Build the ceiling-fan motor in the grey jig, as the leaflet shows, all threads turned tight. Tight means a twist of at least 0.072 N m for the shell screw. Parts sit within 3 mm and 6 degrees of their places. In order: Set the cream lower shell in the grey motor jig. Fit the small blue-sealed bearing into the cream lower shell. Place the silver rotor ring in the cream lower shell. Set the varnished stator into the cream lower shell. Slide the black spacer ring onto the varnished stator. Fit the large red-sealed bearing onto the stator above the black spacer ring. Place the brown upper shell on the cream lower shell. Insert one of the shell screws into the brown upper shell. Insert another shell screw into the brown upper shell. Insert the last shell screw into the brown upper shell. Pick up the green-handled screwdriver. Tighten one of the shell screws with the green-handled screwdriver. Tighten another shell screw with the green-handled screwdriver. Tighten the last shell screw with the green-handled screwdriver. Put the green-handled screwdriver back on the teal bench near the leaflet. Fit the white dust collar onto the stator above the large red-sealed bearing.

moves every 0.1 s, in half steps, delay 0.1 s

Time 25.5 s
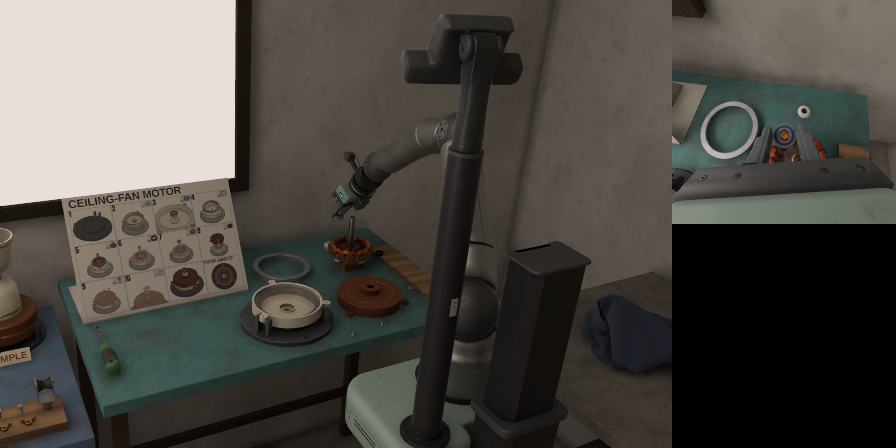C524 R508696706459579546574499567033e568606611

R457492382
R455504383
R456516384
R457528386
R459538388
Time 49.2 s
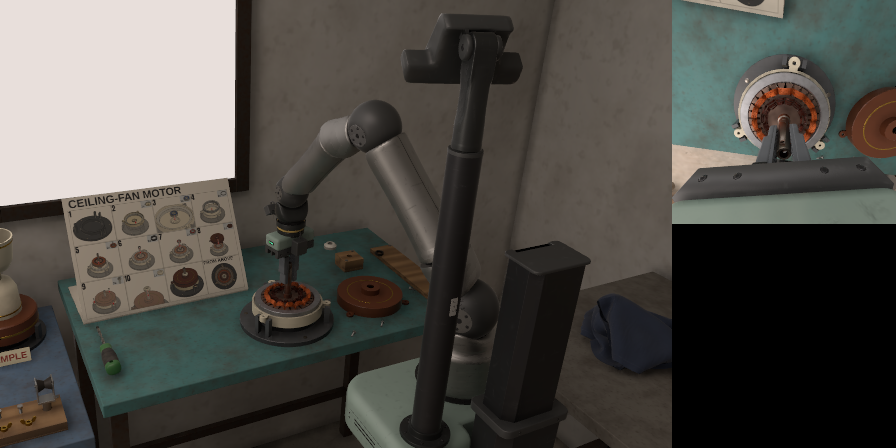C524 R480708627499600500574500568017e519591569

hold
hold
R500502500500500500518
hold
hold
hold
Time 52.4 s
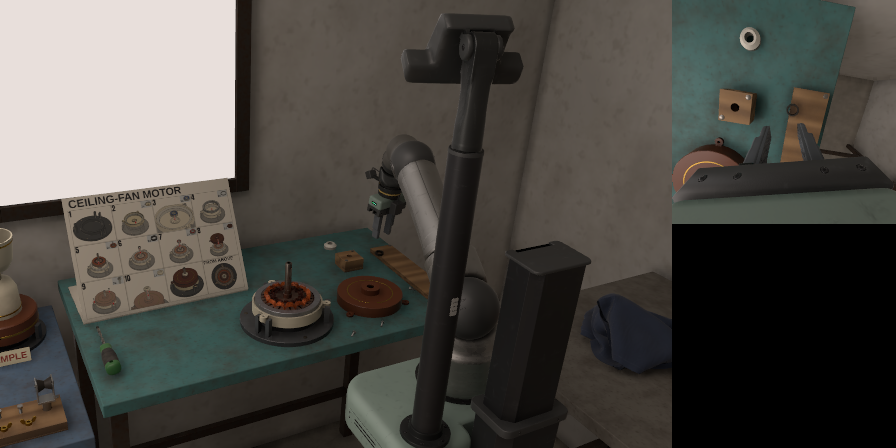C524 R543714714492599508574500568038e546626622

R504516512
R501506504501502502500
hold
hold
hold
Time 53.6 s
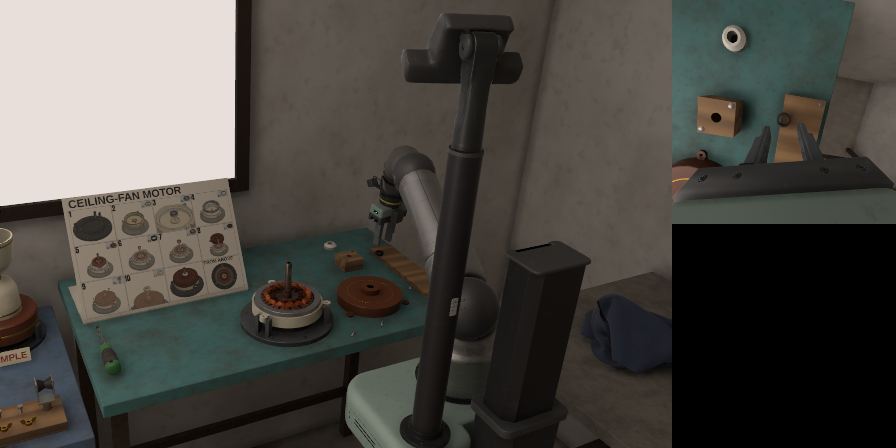C524 R544723718492599510574499568038e548635626

R498532504
R497522502
R499514503
R498508501
hold
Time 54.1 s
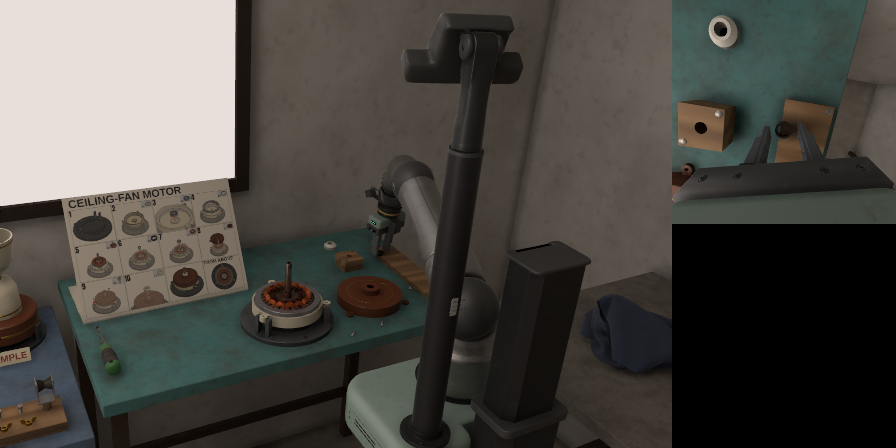C524 R543731719491599510574499568038e548640628

hold
R500500500500500500463
hold
hold
hold
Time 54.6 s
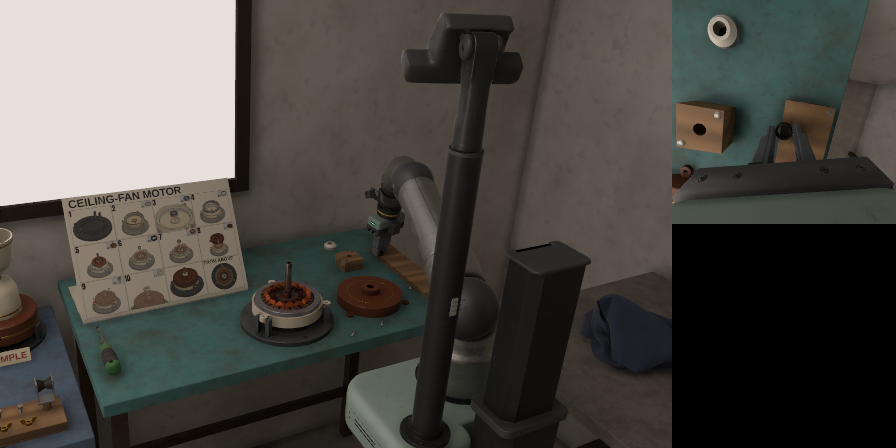C524 R543731719491599510574499568024e548640628

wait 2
R503484483
R504470463
R497454446
R489448435
R472440425e469410441
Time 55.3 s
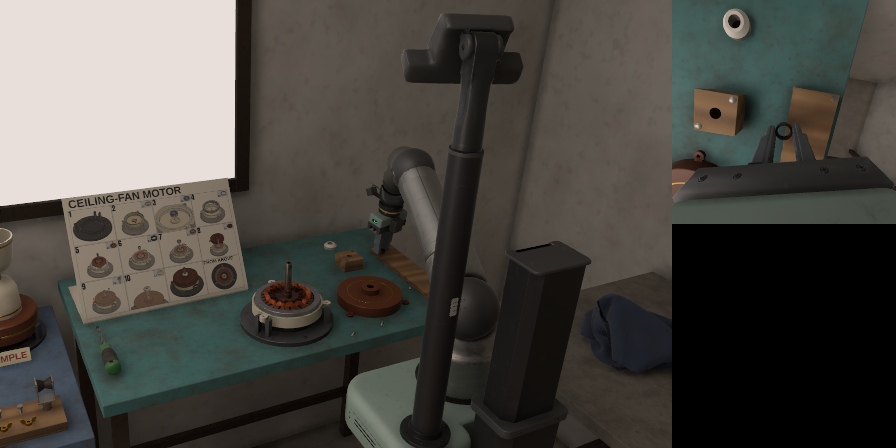C524 R543725712491599511574499568024e547629624

R455438417
R441440415
R435440414
R431440414497500499500
R428442414
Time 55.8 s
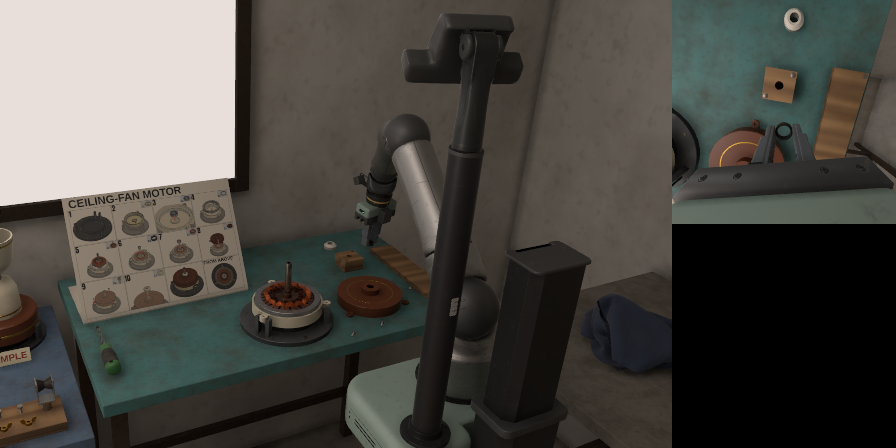C524 R530709690491599511574499568024e539605605

R430448413
R428456411
R425462409
R423468407
R423476407e484472431
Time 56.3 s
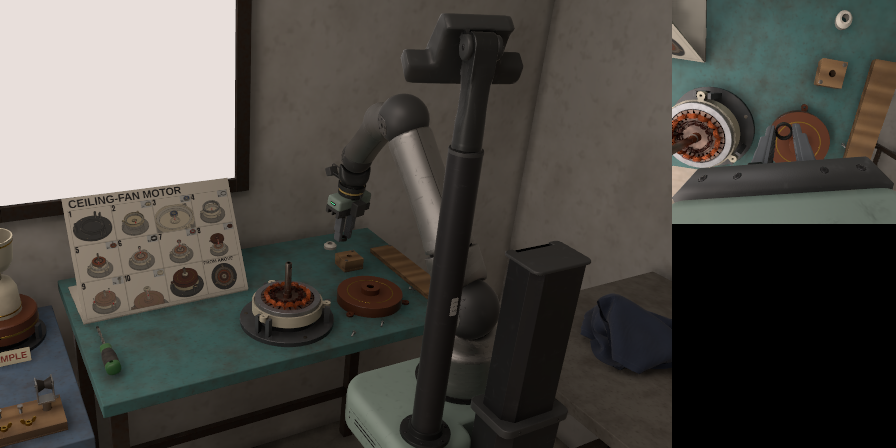C524 R510695665491599510574500568024e534591584

R425484406497500499500
R421490404
R423490407
R432492416
R444496429
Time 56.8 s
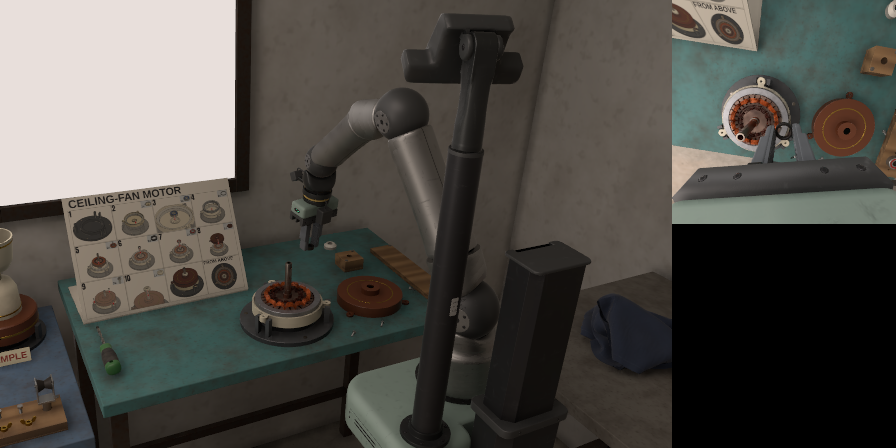C524 R489691639492599509574500568024e531584567

R463506453
R479516473
R490514490
hold
hold
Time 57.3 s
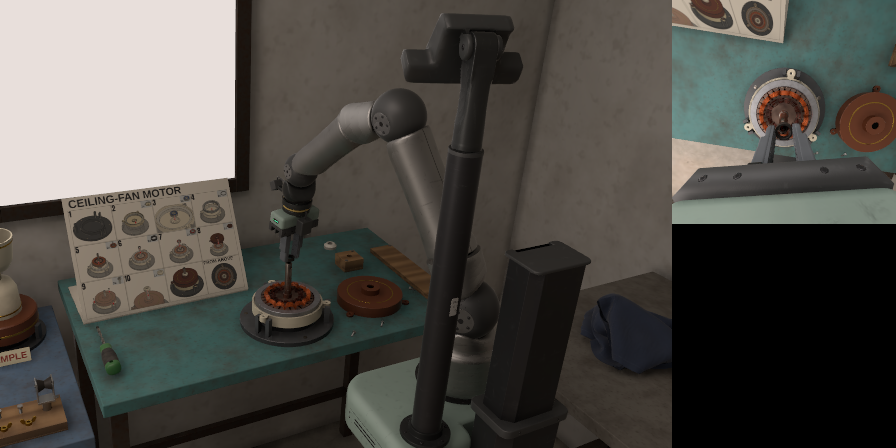C524 R480692628492599509574500568024e529584562

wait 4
R500502500
R500506500
R500510500
R500510500
R500510500
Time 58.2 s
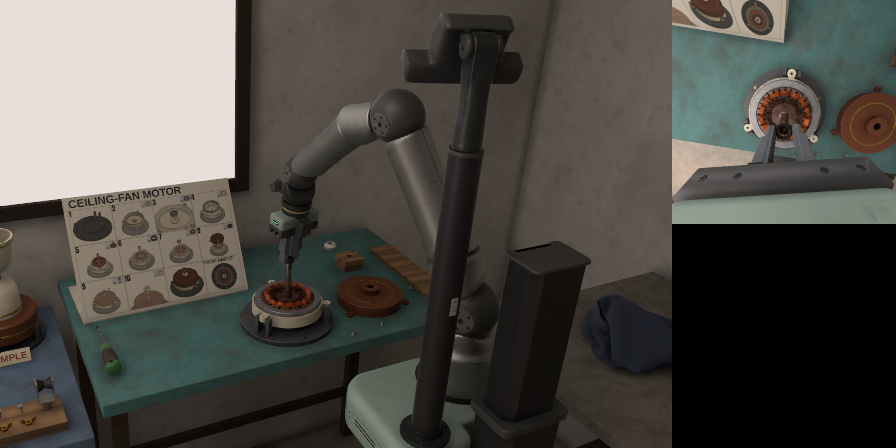C524 R480694628492599509574500568024e528584562

R500510500
R500510500
R500510500
R500508500
hold
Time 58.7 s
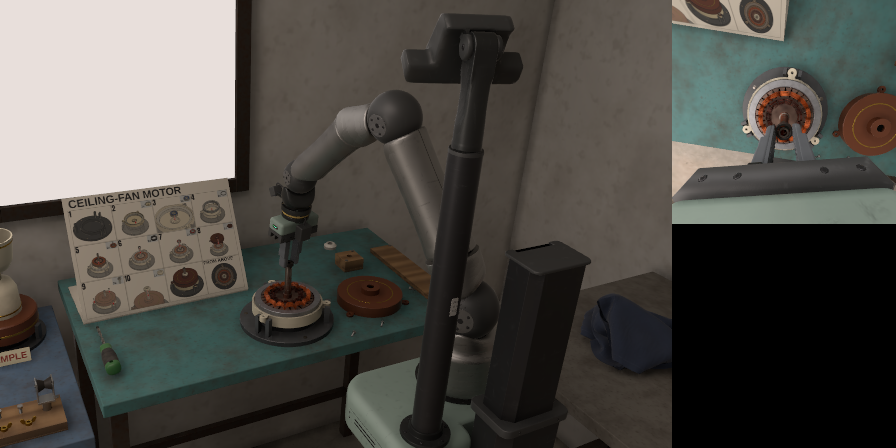C524 R480696628492599509574500568024e527585563

hold
hold
R500516500
R500530500503500501500
R500538500
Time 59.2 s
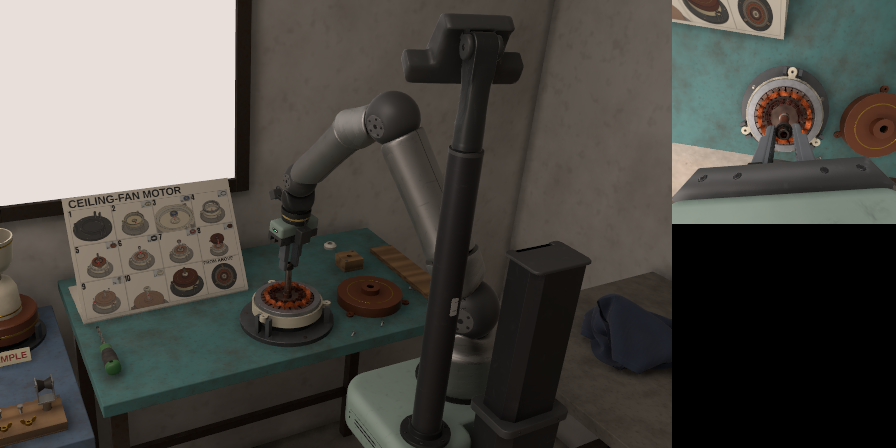C524 R480699628492599509574500568024e526585563

R500540500
R500544500
R500542500
R500538500
R500532500
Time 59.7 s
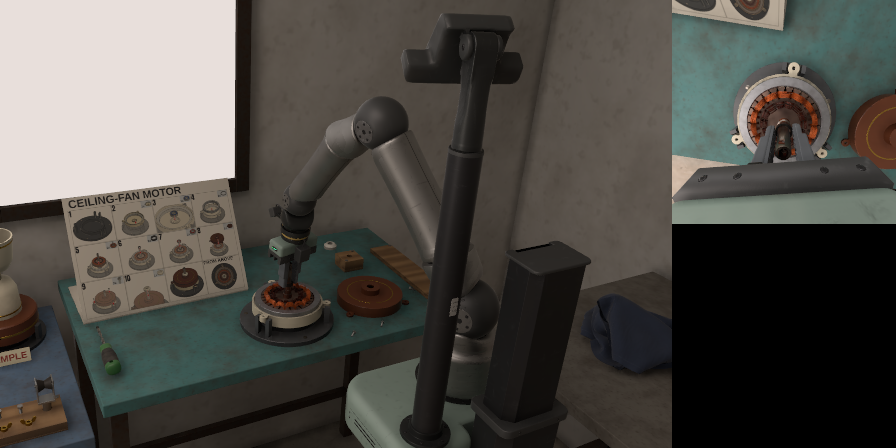C524 R480710628492599510574500568024e522589567

R500524500
R500514500
R500508500
hold
hold
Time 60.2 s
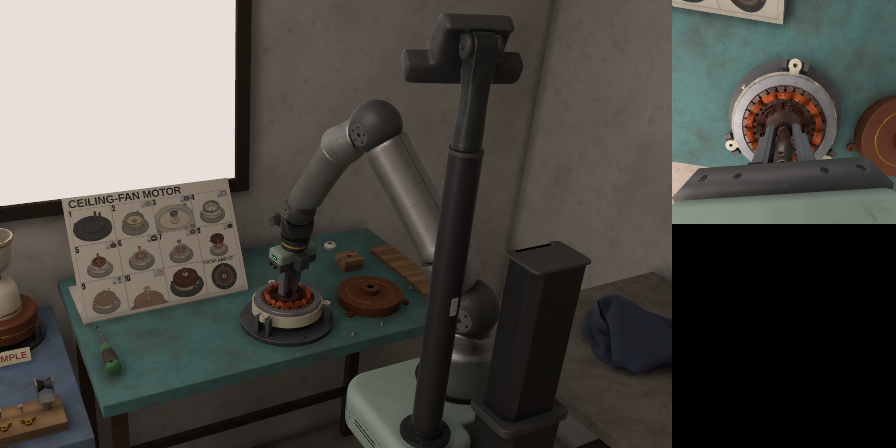C524 R480715628491599510574500568024e520591570

R500502500500500500511
hold
hold
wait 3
R507480493e507488483
R514458485
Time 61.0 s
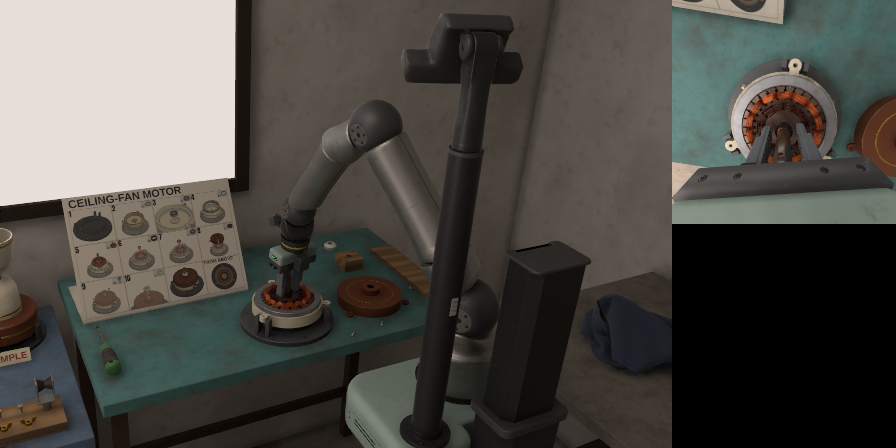C524 R480715628491599510574500568035e520592570

R521440478
R528430478
R538428478
R549434486499500498503
R570456503
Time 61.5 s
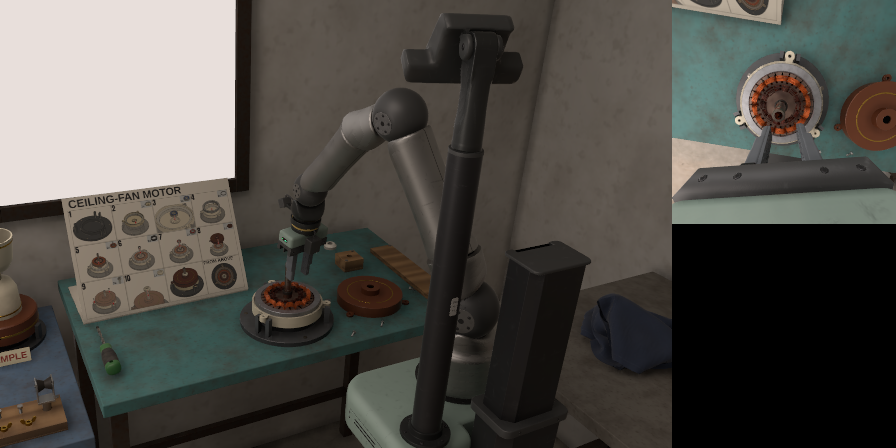C524 R487699622491599510574500568035e531582560

R592480521496500498500
R604506537495500496500
R605522546497500495505
R606530548498500497500
R609530548498500497500
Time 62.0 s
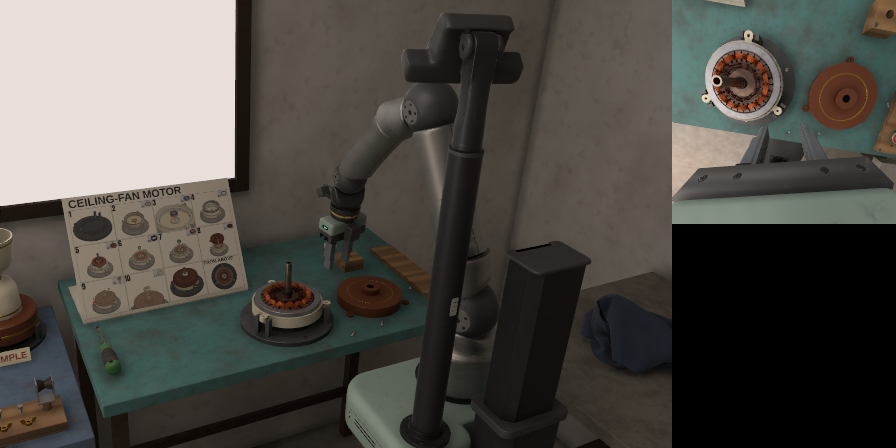C524 R511695629493599508574500568043e543578561

R607528550498500497500
R605528549497500495504e503516549
R607528550e503520554
R606530548496500498503
R609530548496502498500
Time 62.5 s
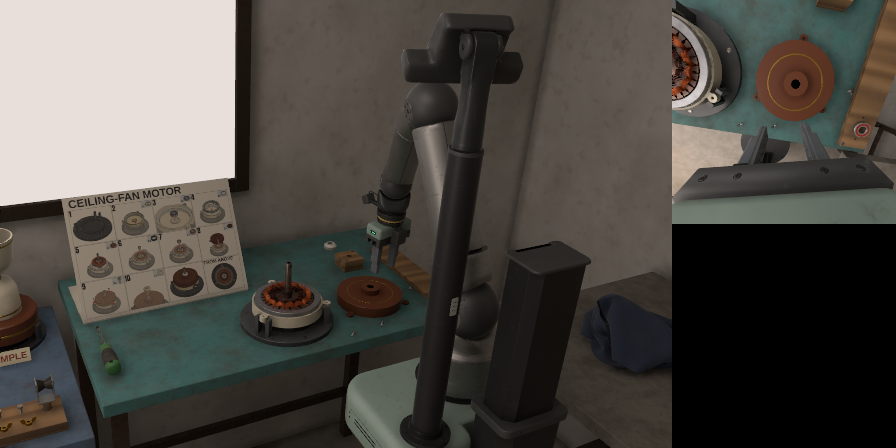C524 R541703642496600505573500568047e545582574

R606528551497500495500
R605528549
R604528547498500497504
R593524540498502497500
R577522534498500497500
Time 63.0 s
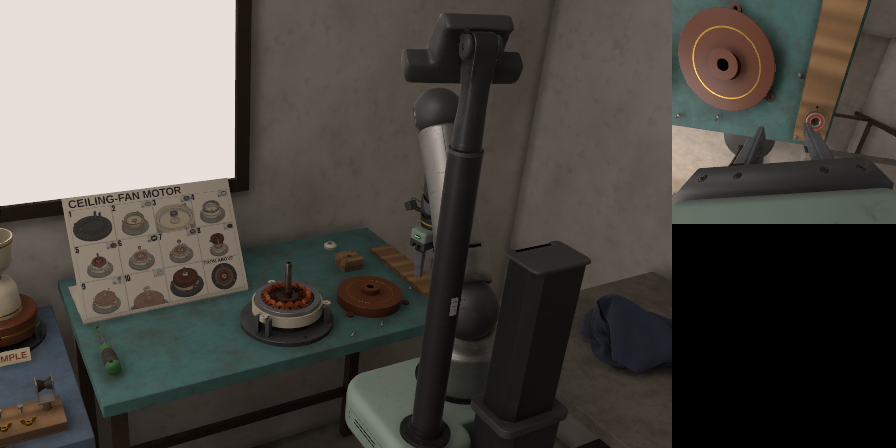C524 R570711655498600501574500568054e552590592

R550524523
R526524513
R509514506
hold
R500500500
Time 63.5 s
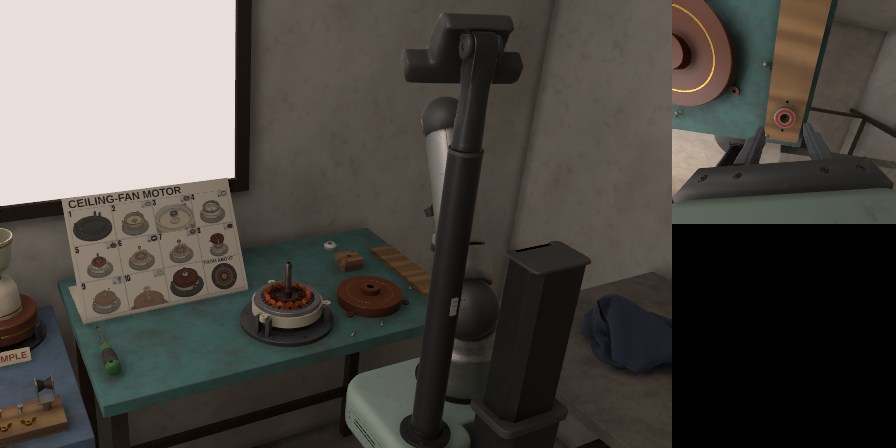C524 R582717661500600500574500568054e557596601

hold
hold
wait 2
R500514500e491510508
R500530500e493518517
R500542500e500520522
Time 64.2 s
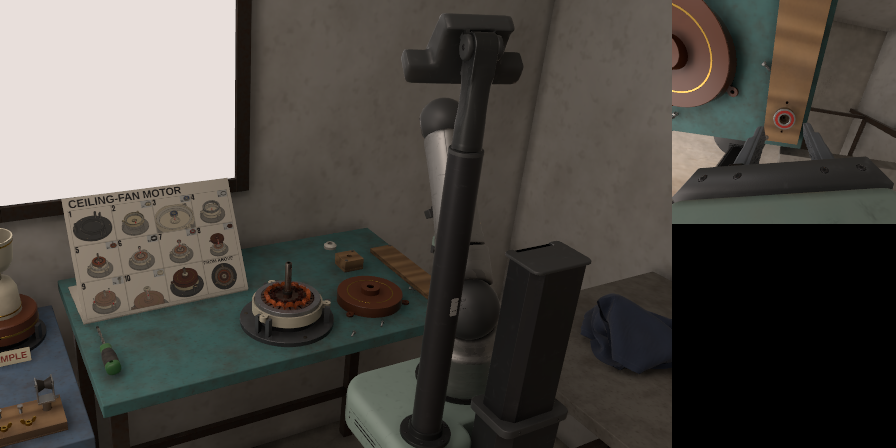C524 R582719661500600500574500568054e557596601

R503544501
R502540499
R502532499
R500522500
R498516501
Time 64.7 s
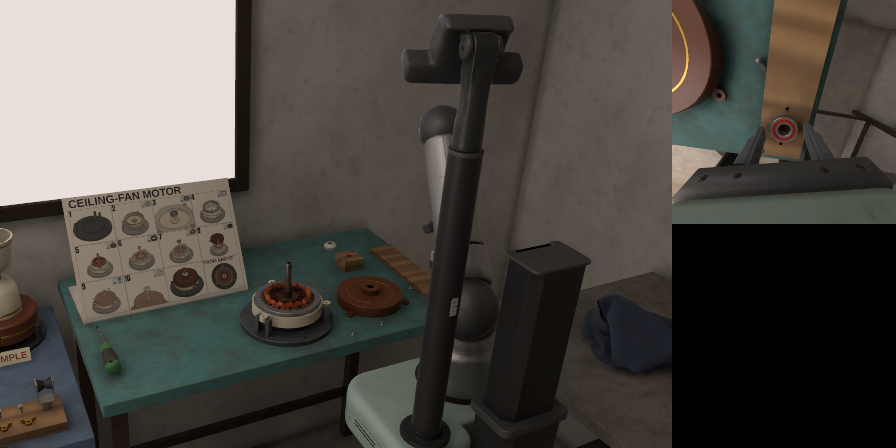C524 R583730661500600500574500568054e557602607

R500508500
hold
hold
R500500500500502500460
R500500500500502500460
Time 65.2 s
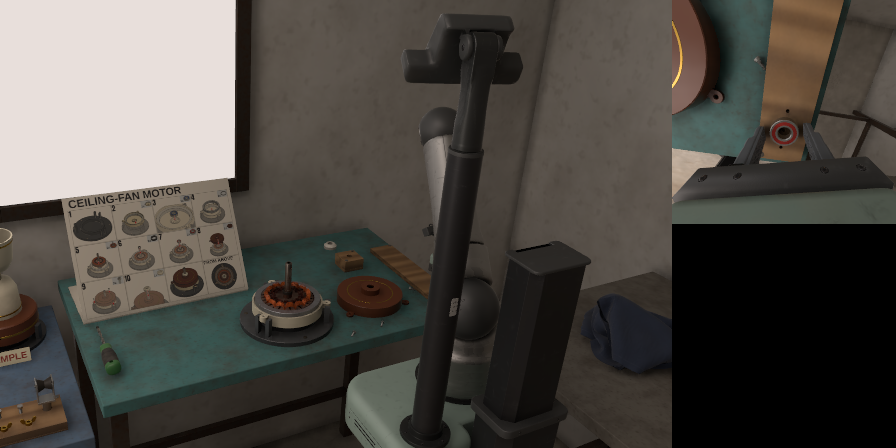C524 R583731661500600500574500568054e558603608

R500500500500500500460
R500500500500500500490
R500500500500500500490
R500500500500500500490
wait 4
R491488487
R477474474
R447464469
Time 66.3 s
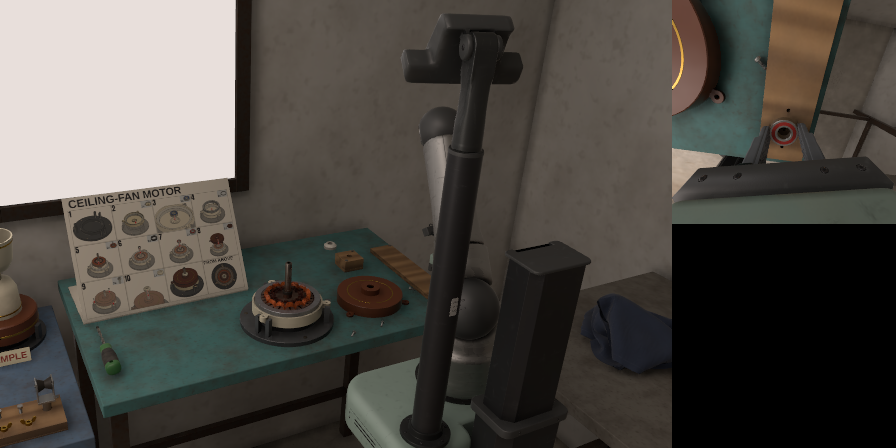C524 R582730660500600500574500567039e557602607

R418460469
R399458470499498498500
R395456468
R395456468
R394456466e453476440
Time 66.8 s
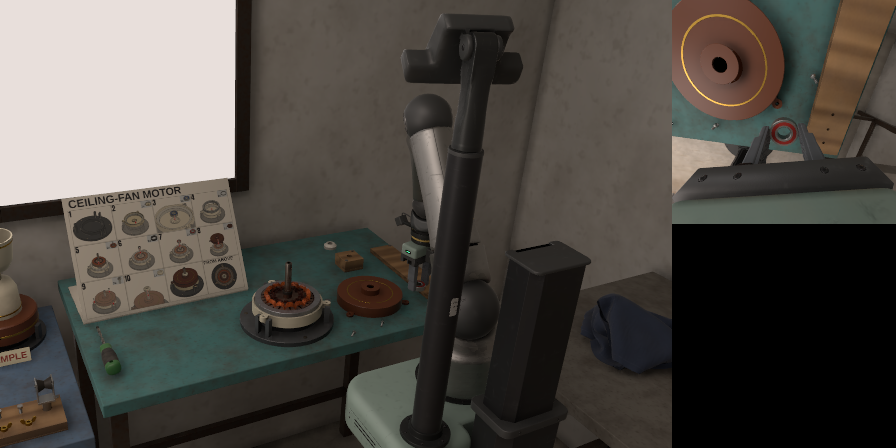C524 R560719651501600500574499568039e546592593

R392456468
R392454468
R393454469
R393456469
R393456469
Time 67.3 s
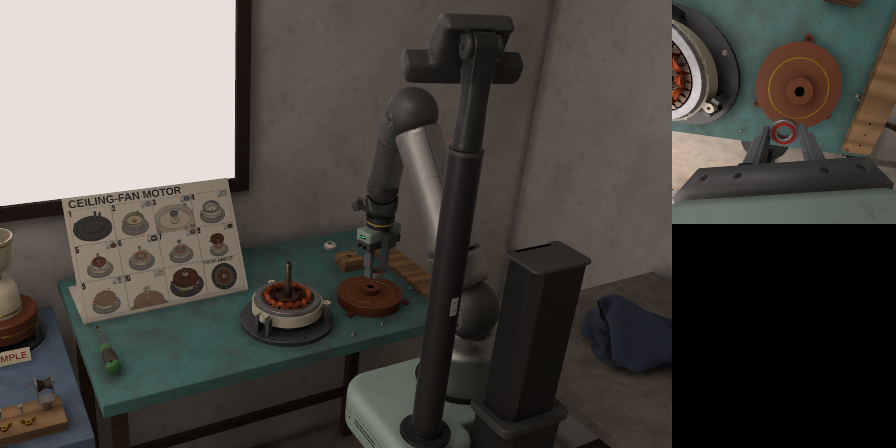C524 R531707642501600500574499568039e536586577

R395456468
R393456469
R393456469497500499500e473502468
R395456468e469504470
R398460469
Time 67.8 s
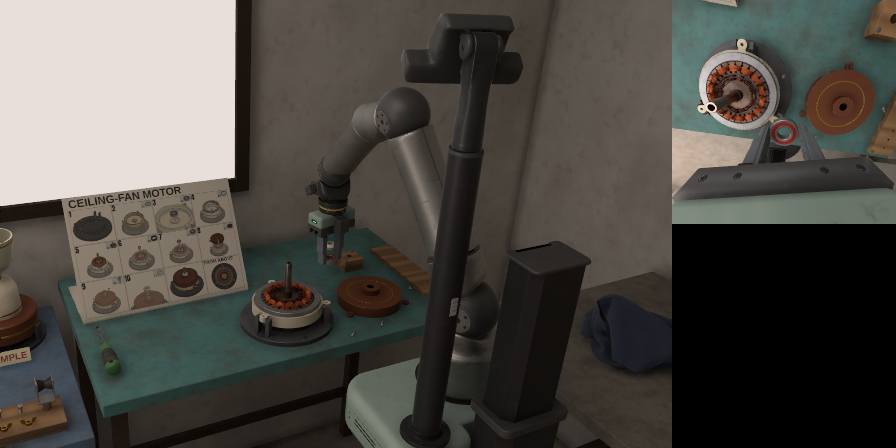C524 R501695634501600499574500568039e530584566

R411476474
R429494479
R459516487
R485528496
R497520499
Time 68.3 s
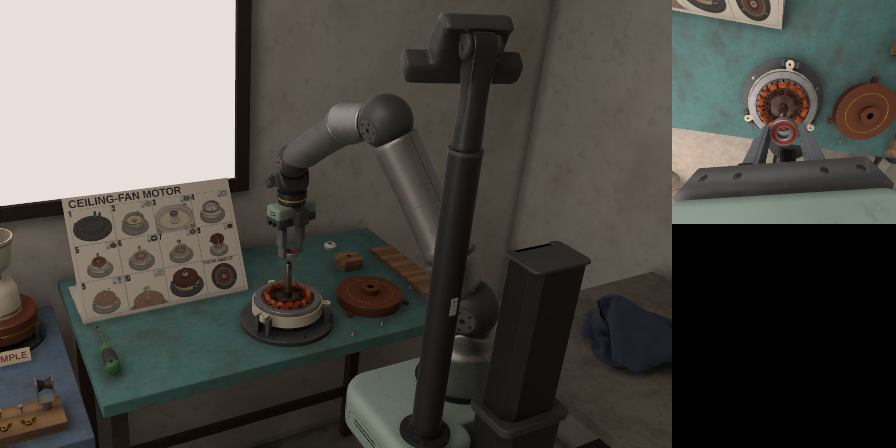C524 R480690627501600499574500568039e523587562

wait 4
R500500500
hold
hold
R500502500
R501506502
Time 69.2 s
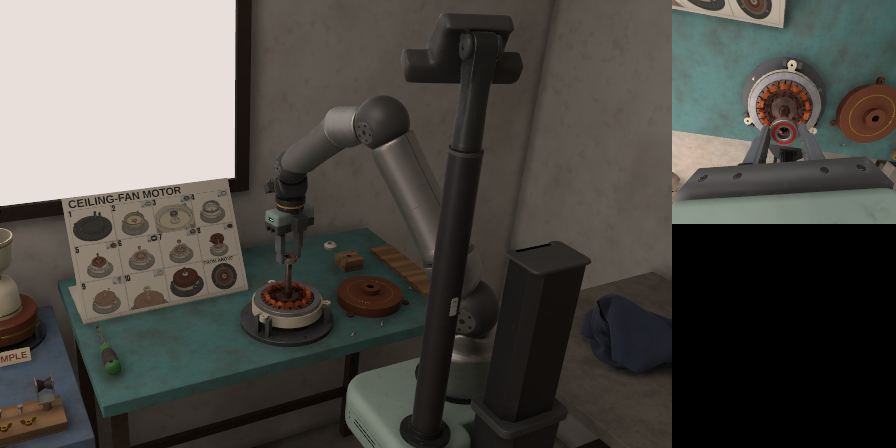C524 R480693627501600499574500568039e522588563

R501510502
R501510502
R500508500
R500508500
R500512500
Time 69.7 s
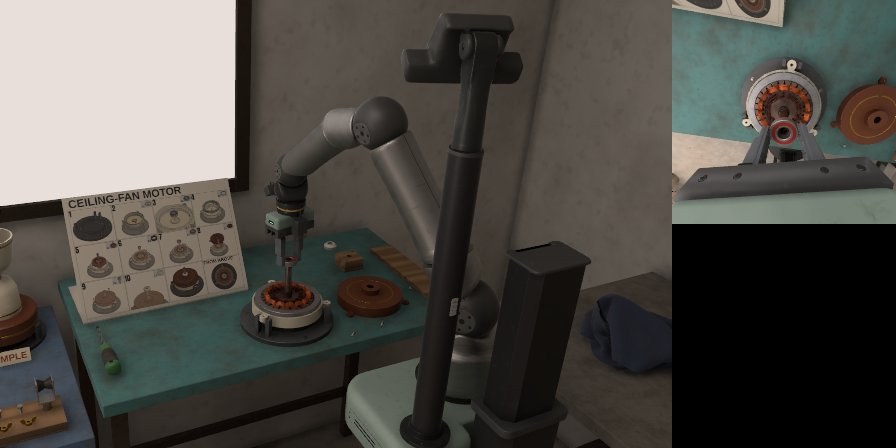C524 R480695628501600499574500568039e521588564

R500516500
R500498500
hold
hold
hold
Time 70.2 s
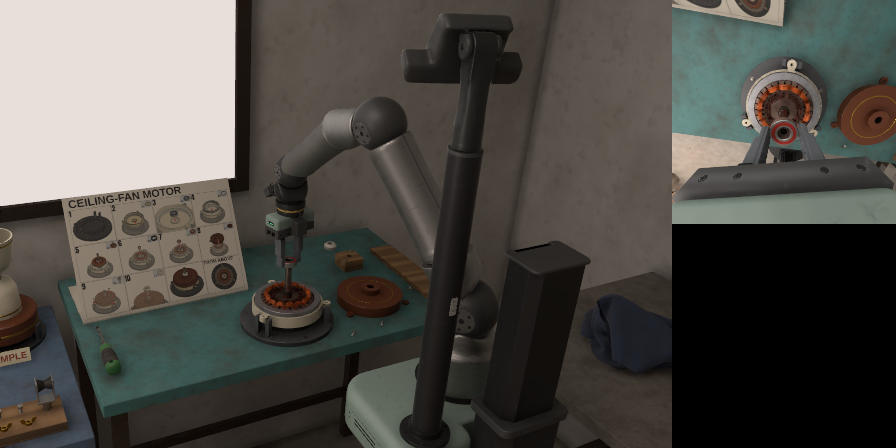C524 R480696627501600499574500568039e521589564

hold
hold
R500500500
hold
hold
hold
R500500500500500500511
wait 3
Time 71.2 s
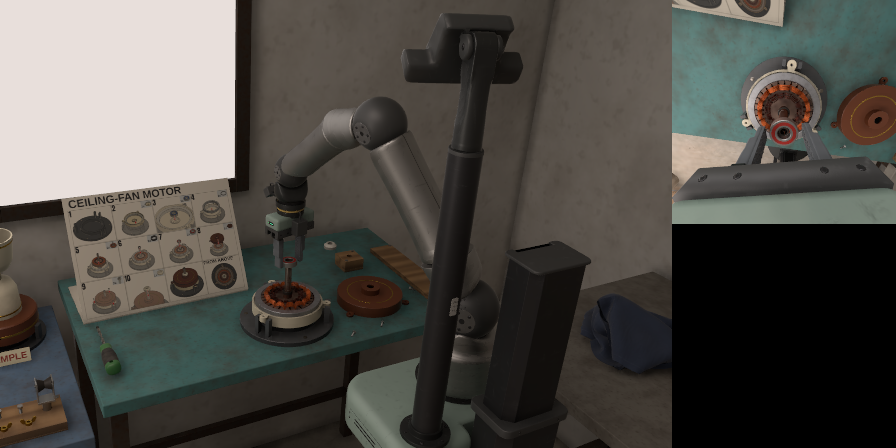C524 R480696628501600499574500568050e521589564

hold
hold
R500484500
R500470500500500500472
R500476500
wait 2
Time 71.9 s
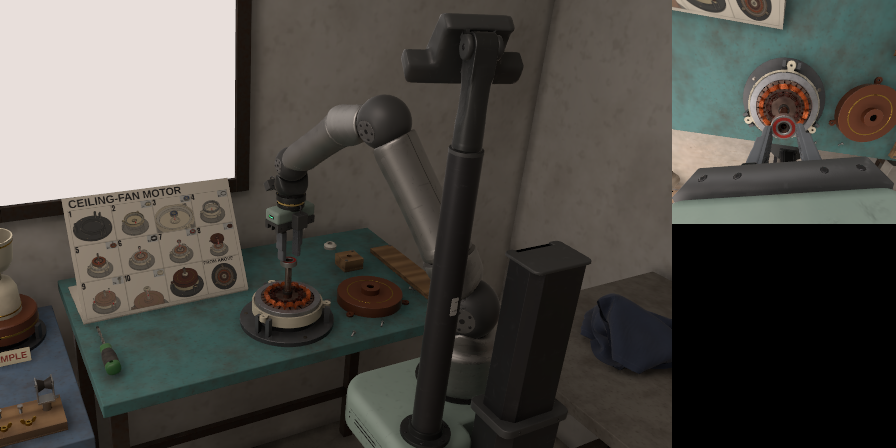C524 R480691627501600499574500568022e523587563

hold
hold
R500502500
R500508500503500501500
R500514500
R500518500
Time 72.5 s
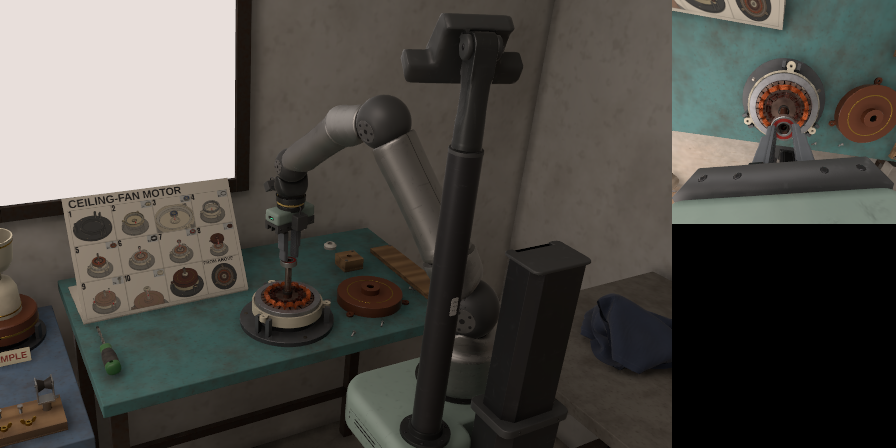C524 R480692628501600500574499568022e523587563

R500522500
R500532500
R500544500500500500500
R500548500
R500548500
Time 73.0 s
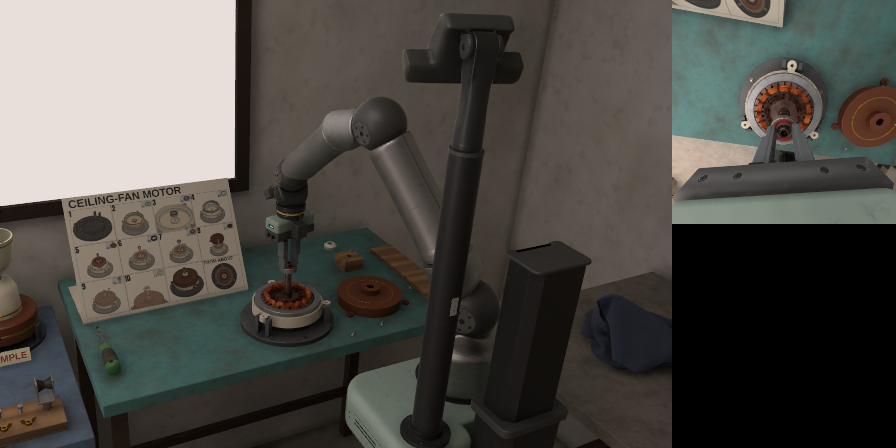C524 R480698628500600500574500568022e521589564

R500548500
R500546500
R502546499
R500546500
R500540500
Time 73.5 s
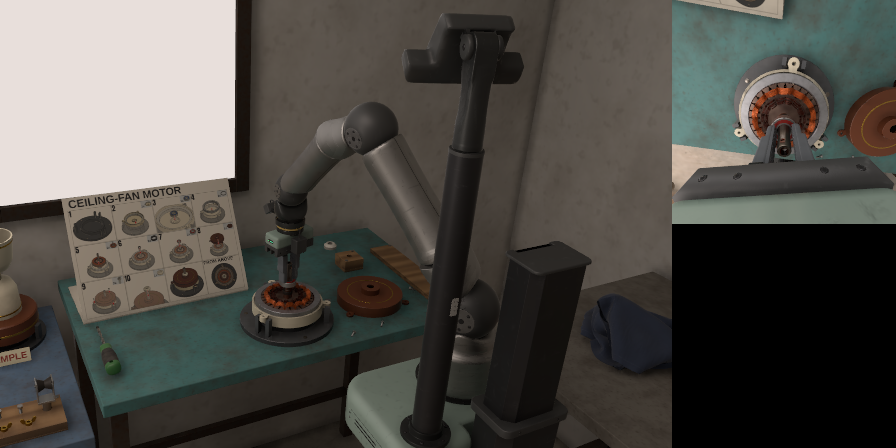C524 R480707627500600500574500568022e517592567

R500536500
R500534500
R500532500
R500534500
hold
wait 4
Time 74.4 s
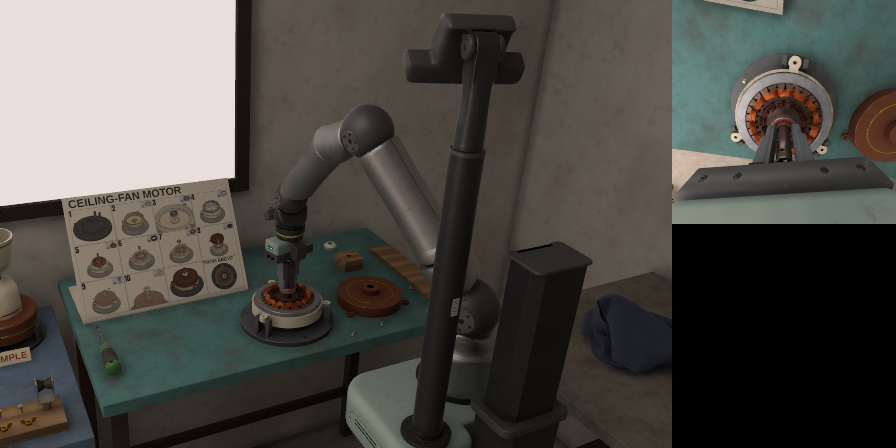C524 R480711627500600500574500568022e515594569

R500516500
R502498499
R505480494
R513460486
R520442479e533466467
R526432477e544462462
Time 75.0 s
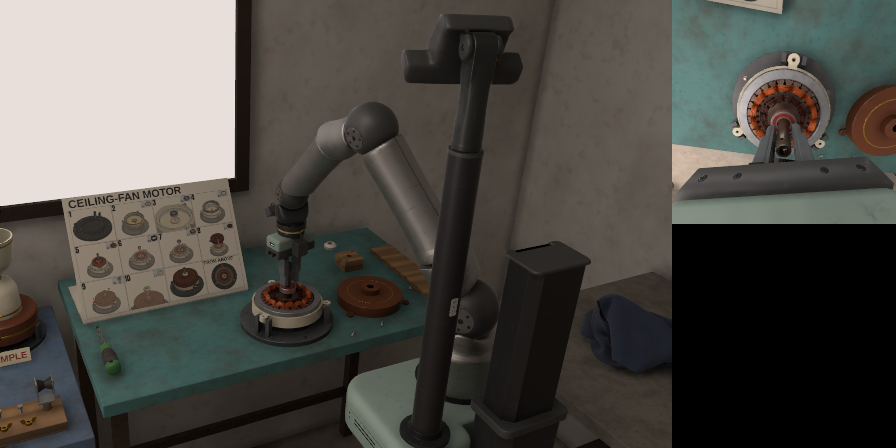C524 R481707626501600500574500568022e519591566

R535430480e552460466
R545436491500500500509e555466474
R561464514
R576494540499500498508
R584524561
